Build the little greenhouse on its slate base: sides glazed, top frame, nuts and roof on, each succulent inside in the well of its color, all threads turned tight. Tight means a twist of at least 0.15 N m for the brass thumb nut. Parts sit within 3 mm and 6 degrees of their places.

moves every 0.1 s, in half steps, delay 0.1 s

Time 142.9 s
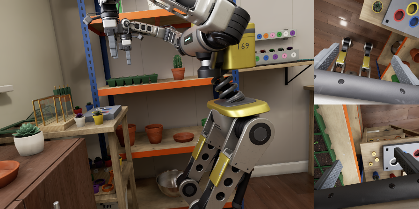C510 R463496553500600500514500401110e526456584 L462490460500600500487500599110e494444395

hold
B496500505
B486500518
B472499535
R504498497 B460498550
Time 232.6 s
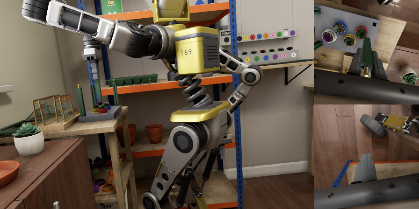C510 R578635515500599486402497480000e610524492 L436511482499600500502500400018e420452412

L543544481
L523546492
L507540497
L502524500
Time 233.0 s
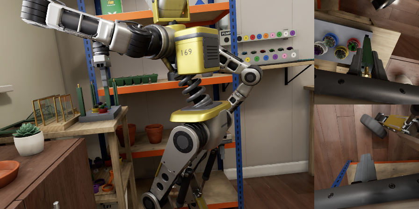C510 R578635515500599486402497480000e610524492 L444519478500600500502500400018e419455412

L500506500
hold
hold
L500510500
L500522500
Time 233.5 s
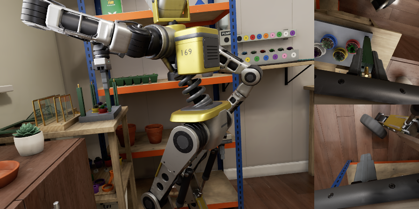C510 R578635515500599486402497480000e610524492 L445522478500600500502500400018e419456412

L500530500e497504505
L500530500
L500518500
L500506500
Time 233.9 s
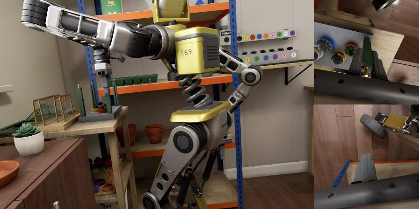C510 R578635515500599486402497480000e610524492 L445527478500600500502500400018e418457413

hold
hold
L500504500500500500514
hold
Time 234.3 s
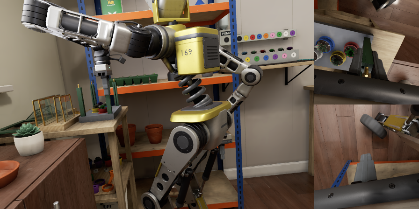C510 R578635515500599486402497480000e610524492 L445528478500600500502500400018e418457413

hold
hold
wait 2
L498472500
L498440500
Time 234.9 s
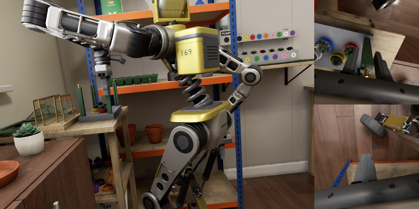C510 R578635515500599486402497480000e610524492 L445529478500600500502500400032e418458414

L498416500
L492408500500504500500
L474430501500518500500
L456464504500530500497
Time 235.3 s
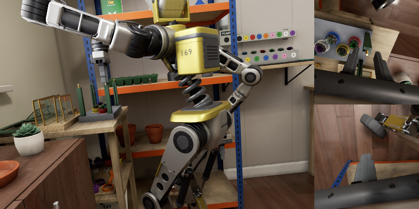C510 R578635515500599486402497480000e610524492 L444515478500600500502500400032e420453410

L444490505500536500500e499510494
L442500503500538500497e499510494
L443504503500538500500
L444504505500536500500
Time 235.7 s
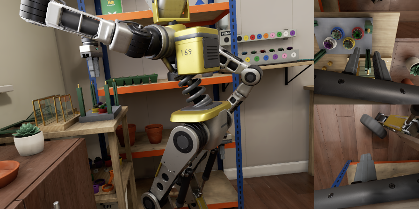C510 R578635515500599486402497480000e610524492 L433508479500600500476500403028e421454408

L446502504500536500500
L446500504500538502497
L444500505500538502500
L444500505500536500500
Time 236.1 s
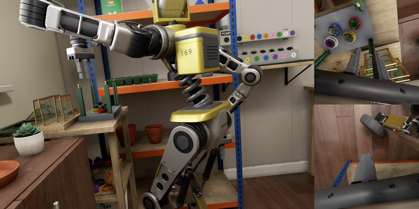C510 R578635515500599486402497480000e610524492 L422508480501600500453500412025e419457408

L444500505500536500500
L446500504500538502497
L446500504500538502500
L444500505500536500500
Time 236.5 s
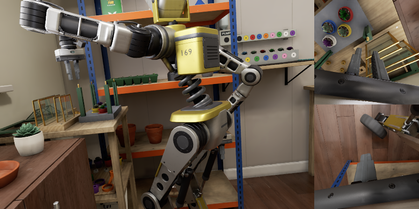C510 R578635515500599486402497480000e610524492 L408508481500600500428500430022e418459410

L444500505500536500500
L446502504500538502497
L446504504500538502500e496498519
L444508505500536500500
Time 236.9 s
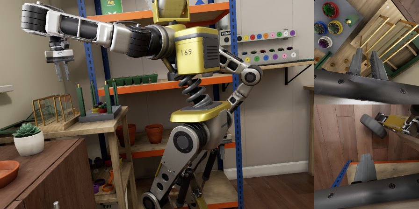C510 R578635515500599486402497480000e610524492 L396508482500600500412500453019e417461413

L444510507500536500500
L446516504500538500497
L446524504500538502500
L448532504500534502500
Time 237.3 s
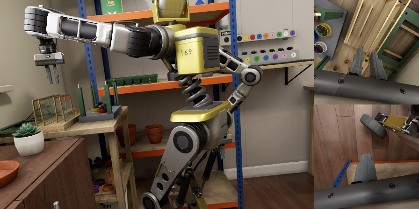C510 R578635515500599486402497480000e610524492 L384511483501600500402501479016e415461419

L466542503500522500500
L482546501500512500500
L494530499
hold
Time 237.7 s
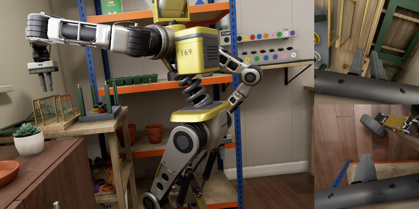C510 R578635515500599486402497480000e610524492 L377518484501600500400501496016e414465422

hold
hold
L500520502
L501540504
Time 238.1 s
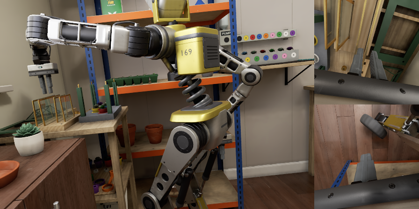C510 R578635515500599486402497480000e610524492 L376520484500600500400500497016e414466422

L498548502
L500544500
L500526500
hold
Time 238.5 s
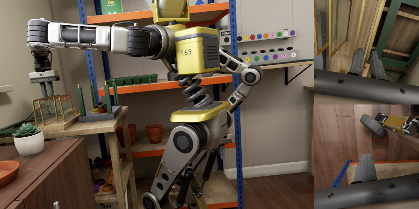C510 R578635515500599486402497480000e610524492 L376530484500600500400500497016e413470423

L500500500
L500500500500502500484
L500500500
L502500500500500500500
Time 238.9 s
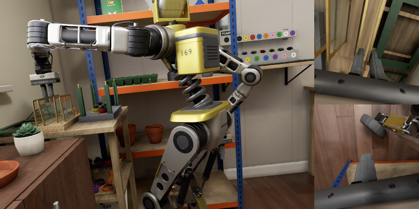C510 R578635515500599486402497480000e610524492 L376531484500600500400500498003e413470422

hold
L504500501
hold
hold
L504474501
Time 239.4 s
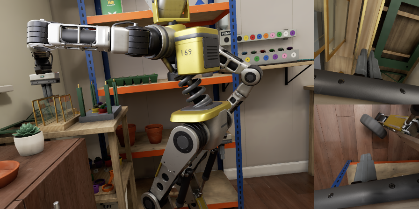C510 R578635515500599486402497480000e610524492 L376531484499600500400499498003e413470422

L504446501
L504418501e507466503
L504404499e508456509
L500398500500500500500
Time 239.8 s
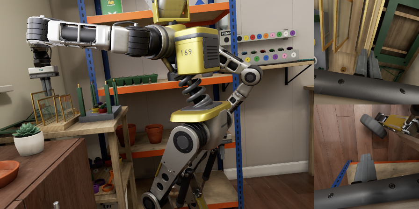C510 R578635515500599486402497480000e610524492 L376521484500600500400500498003e414466422

L500398500
L505400505
L514404511
L531414525
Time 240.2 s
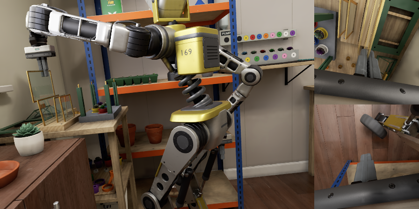C510 R578635515500599486402497480000e610524492 L376499484500600500400500498002e416457425

L548428538
L564450547
L574468555
L578480558
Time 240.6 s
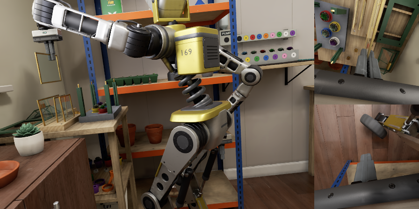C510 R578635515500599486402497480000e610524492 L386483492500600500400500498002e418450431

L581484560e514476532
L581488560
L576492557
L560508545
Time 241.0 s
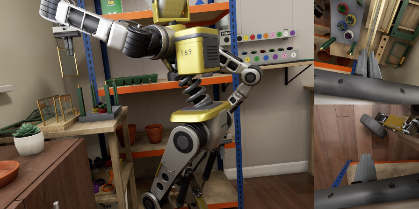C510 R578635515500599486402497480000e610524492 L404479505500600500400500498002e421445438

L543528532
L521538516
L507536505
L500522500
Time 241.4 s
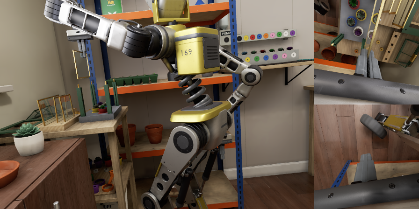C510 R578635515500599486402497480000e610524492 L414484512500600500400500498002e421446442

hold
hold
L500500498
hold
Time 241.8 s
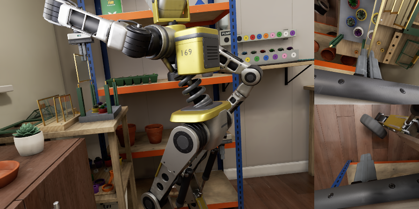C510 R578635515500599486402497480000e610524492 L414487512500600500400500498002e421447442

L500502500
L500510500
L500520500
L498524498
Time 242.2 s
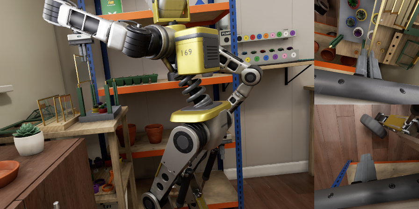C510 R578635515500599486402497480000e610524492 L414488512500600500400500498002e420448442

L498524500
L500530500
L502538500
L500552500
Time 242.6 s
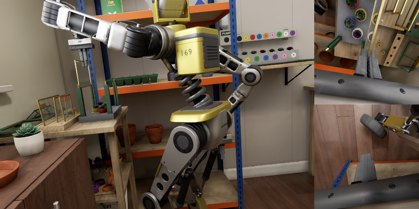C510 R578635515500599486402497480000e610524492 L414495512500600500400500498002e419450441

L500566500e491520496
L500572500
L500572500
L500572500
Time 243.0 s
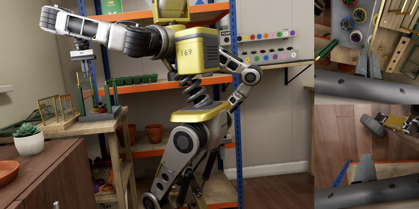C510 R578635515500599486402497480000e610524492 L414509512500600500400500498002e417455440

L500570500
L500556500
L500542498
L500524498
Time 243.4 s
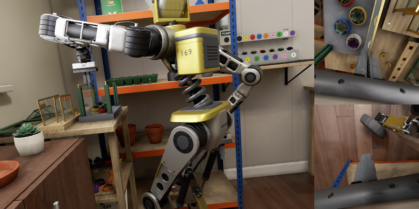C510 R578635515500599486402497480000e610524492 L414523512500600500400500498002e415461440

hold
hold
L500502500500500500513
hold
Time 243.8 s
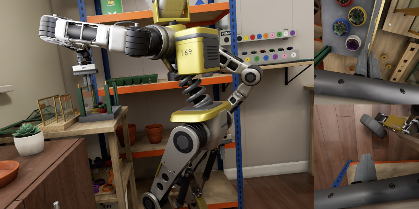C510 R578635515500599486402497480000e610524492 L414525512500600500400500498007e415462440

hold
hold
hold
hold
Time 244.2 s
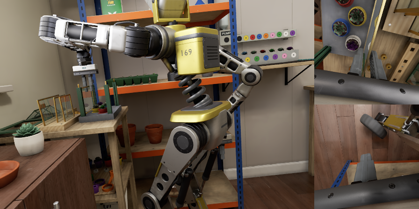C510 R578635515500599486402497480000e610524492 L414525512500600500400500498016e414462440

L500472500
L498444498
L480432483
L459440465e504476469
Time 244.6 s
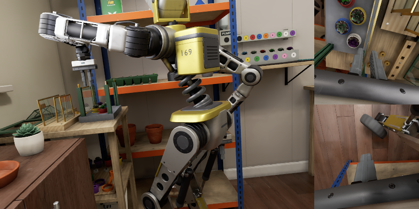C510 R578635515500599486402497480000e610524492 L413519512500600500400500498016e415460440

L439466447e501486455
L426494435e497506443
L419508428
L419510428
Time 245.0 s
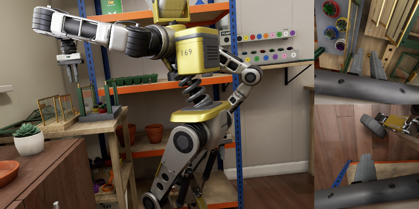C510 R578635515500599486402497480000e610524492 L399511499500600500400500498016e415458430

L422514432
L431522438
L454536460
L480544481
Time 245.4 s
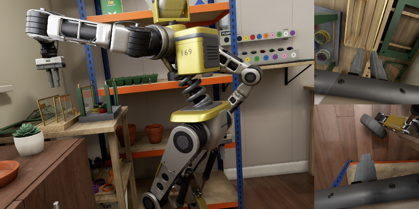C510 R578635515500599486402497480000e610524492 L383515485500600500400500498016e415463421

L493530495
hold
hold
hold
hold
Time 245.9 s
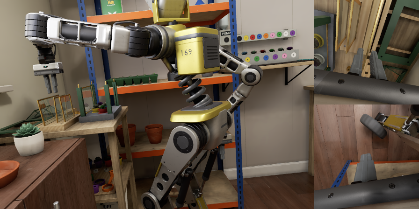C510 R578635515500599486402497480000e610524492 L382521484500600500400500498016e414465419

hold
L500498502
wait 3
L496522501
L494542501
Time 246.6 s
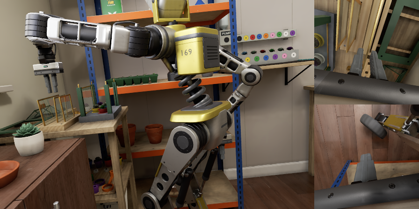C510 R578635515500599486402497480000e610524492 L382520484500600500400500498016e414465420

L496550499
L498542498500498500500
L500526500
hold
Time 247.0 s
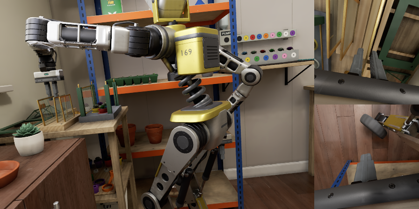C510 R578635515500599486402497480000e610524492 L381529484500600500400500497016e413469420

hold
L500500500500500500484
hold
hold
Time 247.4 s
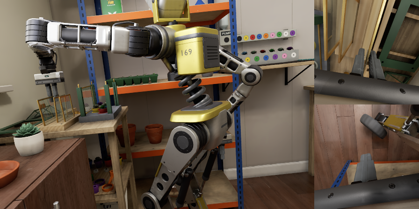C510 R578635515500599486402497480000e610524492 L381531484501600500400501497004e413469420

L494500499
hold
hold
L492480500e504484497
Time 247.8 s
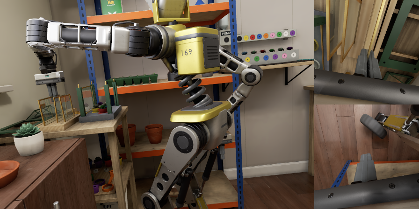C510 R578635515500599486402497480000e610524492 L382531484502600500400502497003e413469420

L492458500
L494442499
L496436501
L507428505
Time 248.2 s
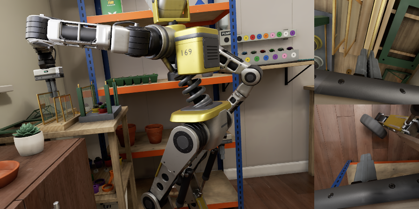C510 R578635515500599486402497480000e610524492 L381524484502600500400502497003e414466420

L518418509
L527410513
L534406516
L536406517
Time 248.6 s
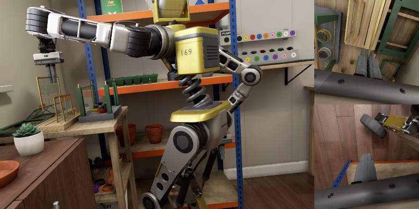C510 R578635515500599486402497480000e610524492 L384509485500600500400500497002e415460421

L540408519e516454517
L551418523
L563430529
L574450535500502500500
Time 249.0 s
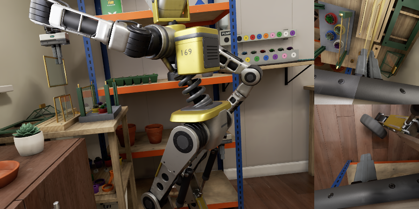C510 R578635515500599486402497480000e610524492 L394487490500600500400500497002e418451425

L585466539
L592484541
L592494543
L592500543e514476532
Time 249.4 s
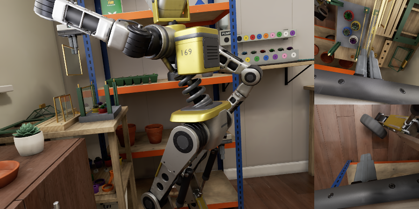C510 R578635515500599486402497480000e610524492 L412479498500600500400500497002e421445430

L592500541
L592496541
L589496540
L572514533
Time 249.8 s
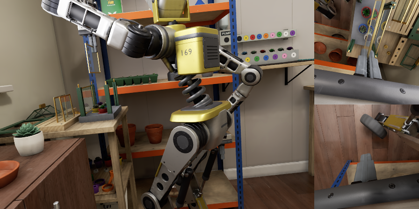C510 R578635515500599486402497480000e610524492 L429479507500600500400500497002e424440438

L549532523
L525540512
L509536504
L500522500
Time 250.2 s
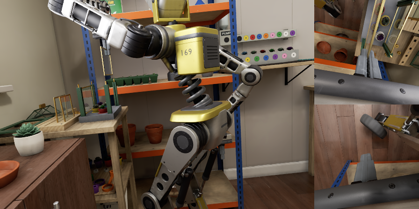C510 R578635515500599486402497480000e610524492 L443483513500600500400500498002e425440444

hold
hold
hold
L500510500
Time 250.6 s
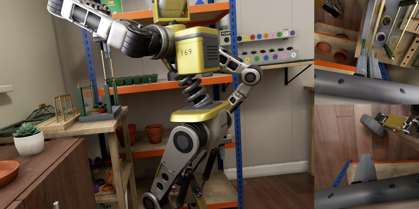C510 R578635515500599486402497480000e610524492 L444487513500600500400500497002e425441444

L500520500
L500524500e498504498
L500524500e498502498
L500530500
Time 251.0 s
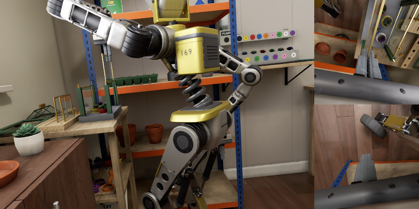C510 R578635515500599486402497480000e610524492 L444491513500600500400500498002e424442444

L500540500
L500554500
L500564500
L500570500
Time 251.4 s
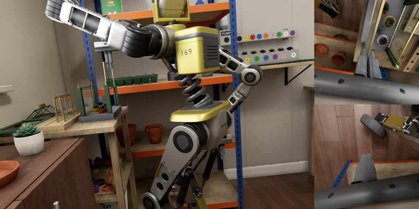C510 R578635515500599486402497480000e610524492 L444501513500600500400500497002e422445444

L500572500
L500572500
L500568500e491524508
L500558500e495516507
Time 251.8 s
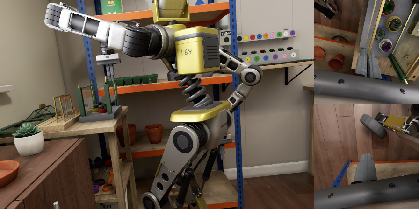C510 R578635515500599486402497480000e610524492 L444517513500600500400500498002e419451446

L500544500
L500524500
hold
hold
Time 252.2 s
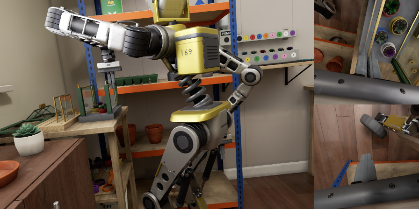C510 R578635515500599486402497480000e610524492 L444524513500600500400500498003e418454447

hold
L500504500500500500513
hold
hold
hold
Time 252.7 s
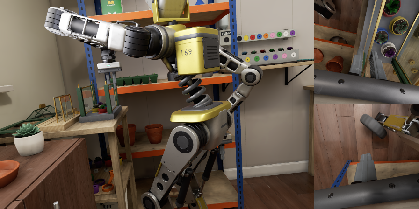C510 R578635515500599486402497480000e610524492 L444525513500600501400500498016e418455447

hold
L500498500
hold
hold
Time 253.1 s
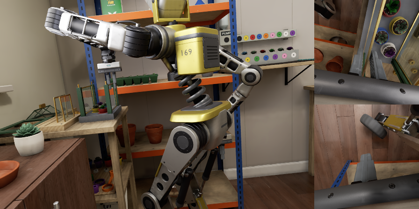C510 R578635515500599486402497480000e610524492 L444525513500600501400500498015e418455447

hold
L500474500
L498448498
L485434487
L468438472
